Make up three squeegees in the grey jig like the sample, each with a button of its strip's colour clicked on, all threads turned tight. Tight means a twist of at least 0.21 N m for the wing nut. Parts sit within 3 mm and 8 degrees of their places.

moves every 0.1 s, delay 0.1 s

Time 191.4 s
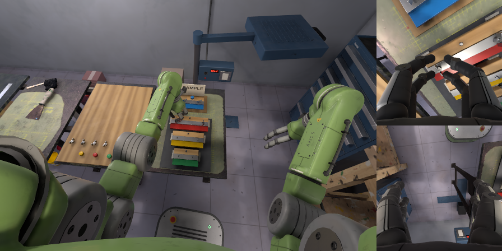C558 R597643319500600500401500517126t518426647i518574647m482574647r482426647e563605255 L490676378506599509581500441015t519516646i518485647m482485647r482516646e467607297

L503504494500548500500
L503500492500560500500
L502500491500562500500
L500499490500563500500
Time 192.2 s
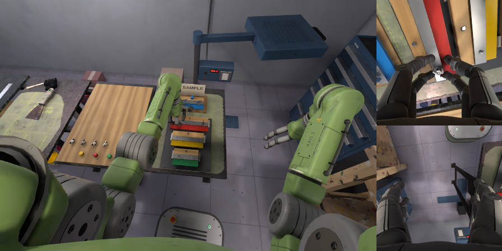C558 R597643319500600500401500517126t518426647i518574647m482574647r482426647e563605255 L491680372509599495451500413015t519516646i518485647m482484647r482516647e467610300

L493499495500563500500e502507504
Re501500502 L492499496500563500500r500498500e502510502
L491499498500562500500
L492499500500562500500m500501499
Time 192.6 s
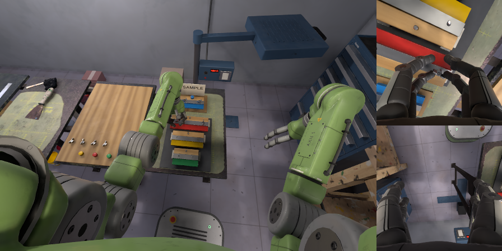C558 R597642319500600500401500517126t518426647i518574647m482574647r482426647e563605255 L488679370501599490401500485015t519516646i518485647m482484647r482516647e468612301

L492500502500563500500
L493500503500563500500
L494499504500554500500r500497499
L499497500500512500500
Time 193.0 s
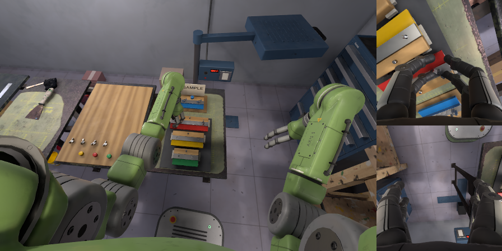C558 R597642319500600500401500517126t518426647i518574647m482574647r482426647e563605255 L484679371493599492427500568015t519516646i518485647m482484646r482516647e469616301

L503495496500468500500
L506493494500443500500
L507493495500438500500r500499500
L508493497500437500500m500500501r500501500
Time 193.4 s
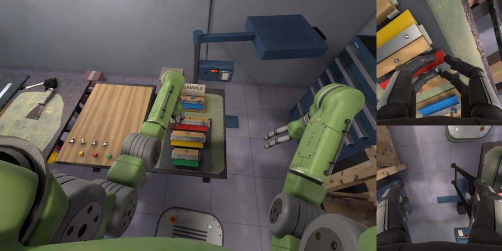C558 R597642319500600500401500517126t518426647i518574647m482574647r482426647e563605255 L485678370495599491413500550015t519516646i518485647m482485646r482514646e469614301

L507494499500437500500
L507495501500437500500e498493500
L507496502500437500500r500501500e498497499
L506497504500437500500e498496498
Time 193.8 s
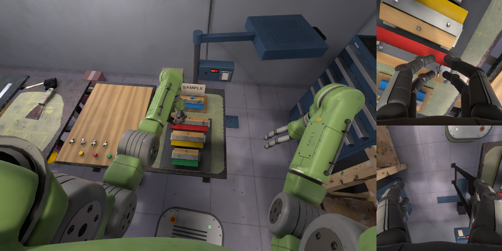C558 R597642319500600500401500517126t518426647i518574647m482574647r482426647e563605255 L489676370504599490407500463015t519516646i518485647m482485647r482515646e468610301

L505498506500438500500
L503500507500438500500
L502500506500438500500
L500499507501437500500
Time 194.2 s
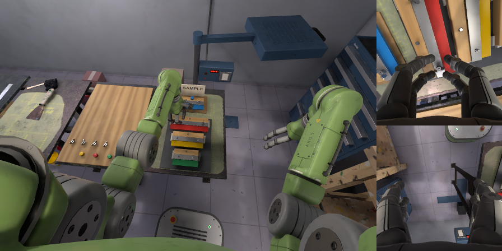C558 R597643319500600500401500517126t518426647i518574647m482574647r482426647e563606255 L491676373510599496470499404015t519516646i518485647m482485647r482515646e467609300

L498499507501437500500
L496500506500437500500
L495499506501442500500
L496499503501463500500
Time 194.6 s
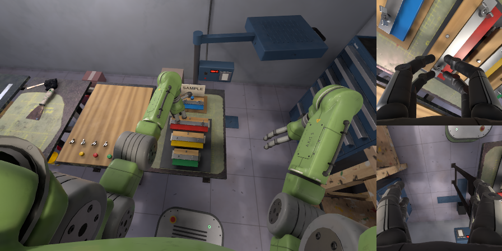C558 R597643319500600500401500517126t518426647i518574647m482574647r482426647e563606255 L491676376508600505557500418015t519516646i518484647m482485647r482515646e467606298

hold
L499499500500498500500
L500499499500500500500
hold
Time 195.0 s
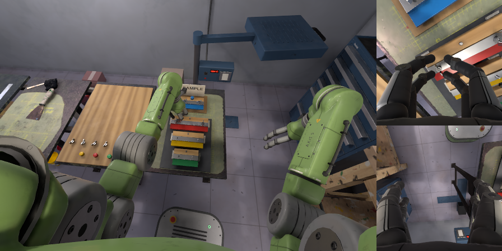C558 R597643319500600500401500517126t518426647i518574647m482574647r482426647e563606255 L489676377506599508581500441015t519516646i518485647m482485647r482515646e467606298

hold
L499507499
L500514499500504500500
L502512496500525500500
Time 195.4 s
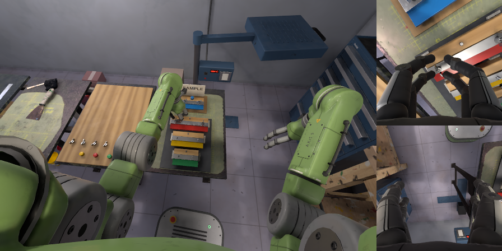C558 R597643319500600500401500517126t518426647i518574647m482574647r482426647e563606255 L490678377506599508580500440015t519516646i518485647m482485647r482515646e467606298

L503505494500548500500
L503501492500560500500e499507503
L502499491500562500500e500507505
L500499491500562499500e500505505
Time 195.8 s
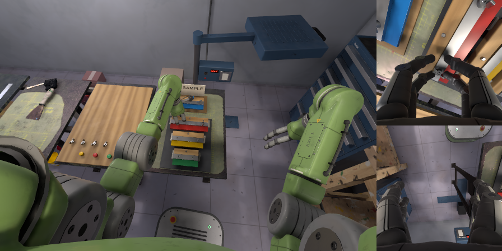C558 R597643319500600500401500517126t518426647i518574647m482574647r482426647e563605255 L491680375509600503526500403015t519516646i518485647m482485647r482516647e467608298

L498499491500563499500m500500499e501503506
Re501500501 L497500491500563500500e502504506
L495499492500563500500e502503506
Re500499501 L494499494500563500500r500499500e503504506
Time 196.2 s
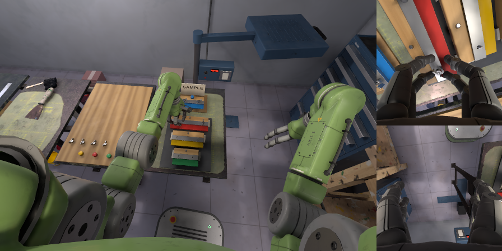C558 R597642319500600500401500517126t518426647i518574647m482574647r482426647e563605255 L490679371508599494441500420015t519516646i518485647m482484646r482516647e467609300

L493500495500562500500r500498500
L492499496500562500500m500501500
L491499498500563500500
L491499500500563501500
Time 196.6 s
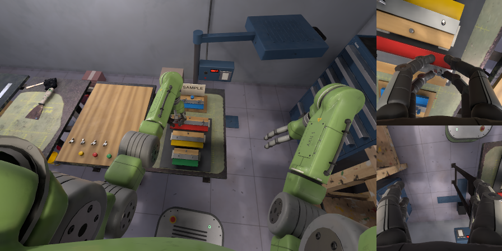C558 R597642319500600500401500517126t518426647i518574647m482574647r482426647e563605255 L487679370501599490400500496015t519516646i518485647m482484647r482517647e468612301

L492499502500563501500m500502500r500497499
L493500503500562500500
L494499504500555500500
L499497500500513500500
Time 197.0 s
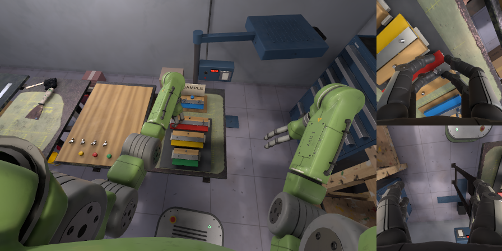C558 R597642319500600500401500517126t518426647i518574647m482574647r482426647e563605255 L484679371492599493434500575015t519516646i518485647m482484647r482516647e469615301

L503495495500467500500
L506494494500442500500
L507493495500438500500m500500499
L508493497500438500500m500499500r500501500e498490502
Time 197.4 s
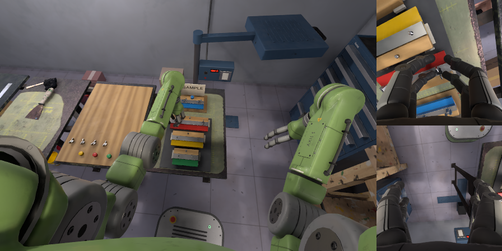C558 R597642319500600500401500517126t518426647i518574647m482574647r482426647e563605255 L485678370496599490408500540015t519516646i518485647m482485647r482514646e469613301

L508494499500437500500m500499500e498494501
Re500501501 L507495501500437500500e498493500
L507496503500437500500
L506498504500437500500
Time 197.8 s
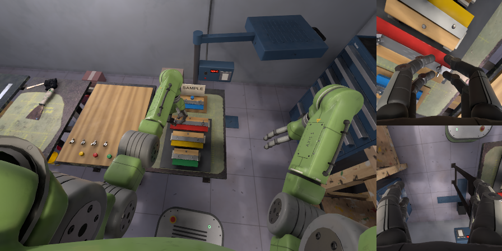C558 R597643319500600500401500517126t518426647i518574647m482574647r482426647e563606255 L489677370505599491412500453015t519516646i518485647m482485646r482515646e468611301

L505499505500438500500
L503499506501438500500
L501499507501437500500
L499499508500437499500
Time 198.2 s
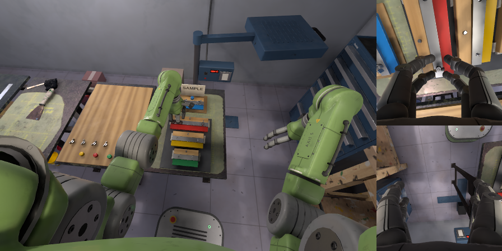C558 R597643319500600500401500517126t518426647i518574647m482574647r482426647e563606255 L491677373510600498482500402015t519516646i518485647m482485646r482515646e467608300

L498499507500438499500
L496499506500438500500
L496499505500442501500
L496499503501462500500
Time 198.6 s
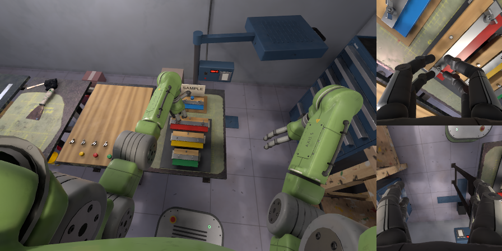C558 R597643319500600500401500517126t518426647i518574647m482574647r482426647e563606255 L490676377508599506565499424015t519516646i518484647m482485646r482515646e467606298

L498499501501485500500
hold
hold
L500508499t500502500i500498500m500498500r500502500e500507501
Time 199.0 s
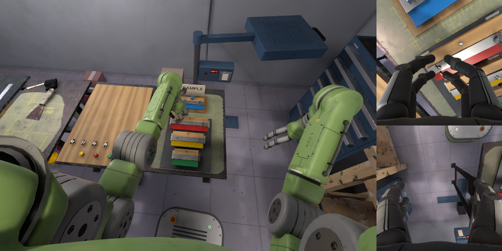C558 R597643319500600500401500517126t518426647i518574647m482574647r482426647e563606255 L490676377506599508581500441015t519516646i518485647m482485646r482515646e467605298

L500514498500504500500
L501512496500525500500r500502500
L503503495500548500500
L504501492500560500500
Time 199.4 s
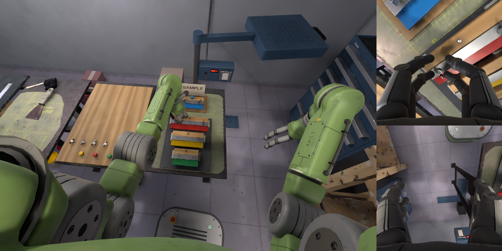C558 R597642319500600500401500517126t518426647i518574647m482574647r482426647e563605255 L490680377508599507565500424019t519517646i518483647m482483646r482517646e467607298

L502500491500562500500
L500499491500562500500
L499499491500563500500
L497500491500563499500
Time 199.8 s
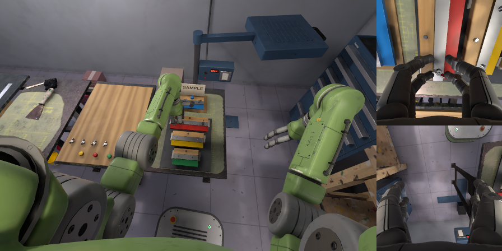C558 R597642319500600500401500517126t518426647i518574647m482574647r482426647e563606255 L491680373510600498482500402019t519518647i518483647m482482646r482518647e467608299

L495499492500563499500
L494499493500562500500
Re500499501 L493499494500563501500e503508505
L492499496500563501500r500498500
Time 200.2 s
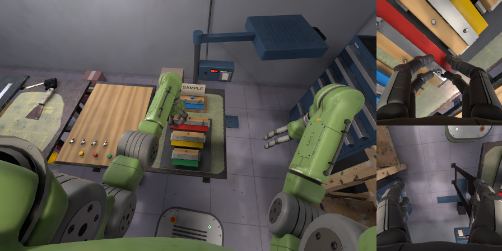C558 R597642319500600500401500517126t518426647i518574647m482574647r482426647e563606255 L489680370505599491412500453019t519518647i518483647m482482647r482518647e468610300

L491499498500563500500
L491499500499563500500
L492500502500562500500m500501500
L493500504500562500500
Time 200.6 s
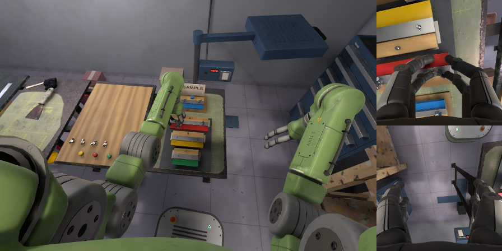C558 R597642319500600500401500517126t518426647i518574647m482574647r482426647e563605255 L485679370496599490408500540019t519518646i518483647m482482647r482518647e468613301

L495499504500554500500
L499497500500515500500r500497499
L502495496500472500500
L505494494500448500500
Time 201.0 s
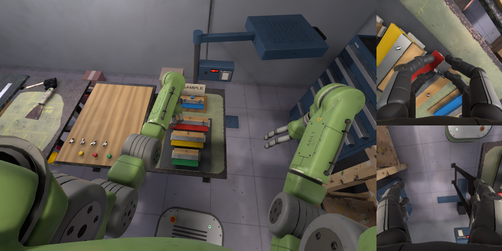C558 R597642319500600500401500517126t518426647i518574647m482574647r482426647e563605255 L484679371492599493435500576019t519518646i518483647m482483647r482518647e469615301

L506493495500443500500r500500499
L507493496500442500500r500501500
L507493498500442500500e499491501
L507495500500443500500r500501501e499494501
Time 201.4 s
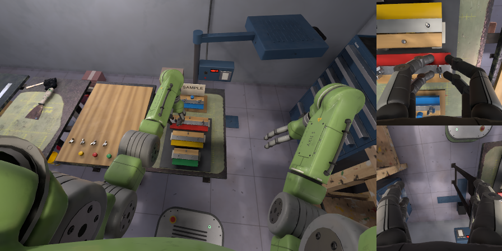C558 R597642319500600500401500517126t518426647i518574647m482574647r482426647e563605255 L487676370500599490400500505019t519518646i518483647m482483647r482516646e468610301

L507496502500443500500
L506498503500442500500
L505499504500442500500
L504499505500443500500
